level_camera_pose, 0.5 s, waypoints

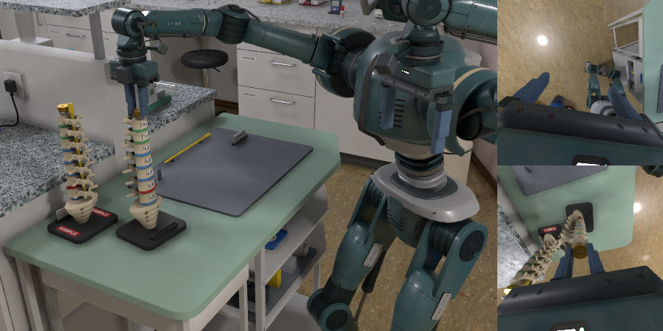R -276 491 1320, -1 100 0, 86 0 -52, 25. L 257 378 881, 0 100 0, -46 0 89, 110. Base. Camera 1639, -1 44 90, 100 2 0
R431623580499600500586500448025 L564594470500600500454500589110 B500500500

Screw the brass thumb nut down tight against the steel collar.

R431623580499600500585500447040
